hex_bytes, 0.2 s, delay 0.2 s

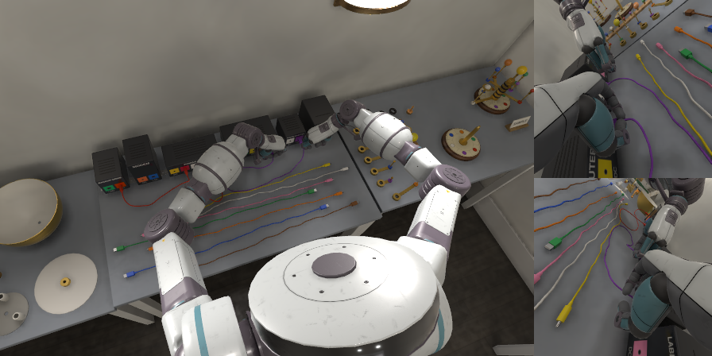R 287 1207 807, -7 99 12, -96 -3 -28, 5, tips 24 40 133, 26 76 136, 9 54 93. L 107 1218 756, -1 99 10, -91 3 -42, 0, tips 24 -48 133, 28 -68 135, 9 -55 85. Base. Camera 1269, 6 88 47, 100 -7 0

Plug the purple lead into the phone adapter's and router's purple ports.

8027EA7FD800800800F5E8008008008008008008008008008037F481B800800800FFF800800800800800800800800800800800800
